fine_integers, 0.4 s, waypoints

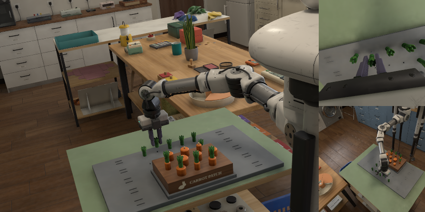R 895 97 68, 1 -1 -100, -17 -98 1, 20. Base. Camera -287 671 784, 82 -42 -39, -50 -86 -12
89535,9696,6763,31230,-2751,206,2016,0,0,0

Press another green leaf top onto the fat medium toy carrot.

80997,10262,14419,31214,-2750,129,1406,-2,21,2
